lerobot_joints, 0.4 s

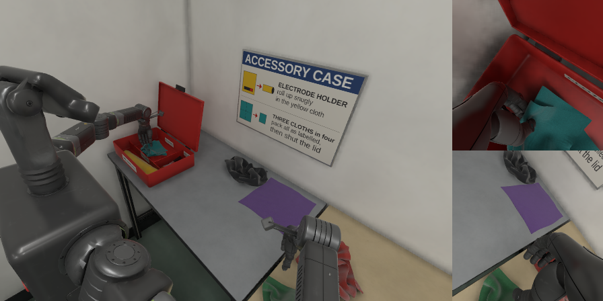R joints 66 87 -59 111 95 -67 -2, 398 -393 963, -17 0 -98, 89 43 -16, 50, tips 15 14 124, 21 79 126, 4 79 125, -12 80 122, -28 82 110. L joints 82 49 -88 30 84 -74 53, 544 572 838, -15 -43 -89, -29 -84 46, 0, tips 17 -45 122, 21 -60 125, 4 -59 125, -12 -55 122, -27 -57 109. Torso joints 275. Base. Camera -5 -482 1559, 64 54 -55, 67 -74 5
{"right_j1.pos": 66.3, "right_j2.pos": 87.5, "right_j3.pos": -59.0, "right_j4.pos": 110.7, "right_j5.pos": 95.5, "right_j6.pos": -66.5, "right_j7.pos": -2.1, "right_grip.pos": 52, "right_thumb_x.pos": 14.7, "right_thumb_y.pos": 14.0, "right_thumb_z.pos": 124.4, "right_index_x.pos": 21.0, "right_index_y.pos": 79.1, "right_index_z.pos": 125.7, "right_middle_x.pos": 4.0, "right_middle_y.pos": 79.0, "right_middle_z.pos": 125.5, "right_ring_x.pos": -12.5, "right_ring_y.pos": 80.1, "right_ring_z.pos": 122.0, "right_little_x.pos": -27.6, "right_little_y.pos": 82.0, "right_little_z.pos": 109.6, "left_j1.pos": 81.9, "left_j2.pos": 48.9, "left_j3.pos": -87.7, "left_j4.pos": 29.8, "left_j5.pos": 83.9, "left_j6.pos": -74.5, "left_j7.pos": 53.0, "left_grip.pos": 0, "left_thumb_x.pos": 16.7, "left_thumb_y.pos": -44.5, "left_thumb_z.pos": 121.8, "left_index_x.pos": 21.0, "left_index_y.pos": -59.8, "left_index_z.pos": 125.1, "left_middle_x.pos": 4.2, "left_middle_y.pos": -58.8, "left_middle_z.pos": 125.0, "left_ring_x.pos": -12.4, "left_ring_y.pos": -55.3, "left_ring_z.pos": 122.0, "left_little_x.pos": -27.2, "left_little_y.pos": -56.6, "left_little_z.pos": 109.5, "t1.pos": 274.8, "forward.pos": 0.0, "left.pos": 0.0, "turn_left.pos": 0.0}

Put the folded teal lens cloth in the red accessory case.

{"right_j1.pos": 66.3, "right_j2.pos": 87.5, "right_j3.pos": -59.0, "right_j4.pos": 110.7, "right_j5.pos": 95.5, "right_j6.pos": -66.5, "right_j7.pos": -2.1, "right_grip.pos": 52, "right_thumb_x.pos": 15.5, "right_thumb_y.pos": 14.6, "right_thumb_z.pos": 124.7, "right_index_x.pos": 20.9, "right_index_y.pos": 79.9, "right_index_z.pos": 125.1, "right_middle_x.pos": 4.1, "right_middle_y.pos": 79.8, "right_middle_z.pos": 125.9, "right_ring_x.pos": -12.5, "right_ring_y.pos": 80.3, "right_ring_z.pos": 122.0, "right_little_x.pos": -27.5, "right_little_y.pos": 82.0, "right_little_z.pos": 109.5, "left_j1.pos": 81.9, "left_j2.pos": 49.1, "left_j3.pos": -87.7, "left_j4.pos": 30.4, "left_j5.pos": 83.8, "left_j6.pos": -74.5, "left_j7.pos": 53.4, "left_grip.pos": 11, "left_thumb_x.pos": 15.6, "left_thumb_y.pos": -31.6, "left_thumb_z.pos": 123.8, "left_index_x.pos": 20.8, "left_index_y.pos": -65.9, "left_index_z.pos": 125.1, "left_middle_x.pos": 4.1, "left_middle_y.pos": -66.8, "left_middle_z.pos": 125.0, "left_ring_x.pos": -12.4, "left_ring_y.pos": -63.3, "left_ring_z.pos": 122.0, "left_little_x.pos": -28.2, "left_little_y.pos": -66.6, "left_little_z.pos": 109.5, "t1.pos": 274.8, "forward.pos": -0.1, "left.pos": 0.1, "turn_left.pos": 0.0}
